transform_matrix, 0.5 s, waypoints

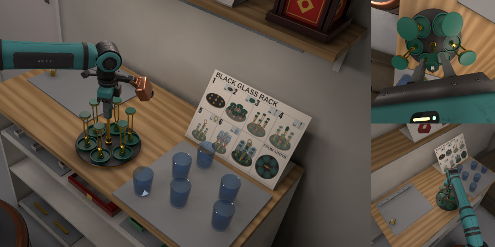R 489 -434 175, -1 0 -100, 94 34 0, 38. Base. Camera -449 -1083 1064, 73 27 -63, 43 -90 11
matrix: -0.344 0.939 -0.006 0.489 0.939 0.344 0.001 -0.434 0.003 -0.005 -1.000 0.175; gripper: 0.038
base: 0.000 0.000 0.000

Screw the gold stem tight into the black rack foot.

matrix: -0.999 -0.044 -0.001 0.489 -0.044 0.999 -0.001 -0.434 0.001 -0.001 -1.000 0.175
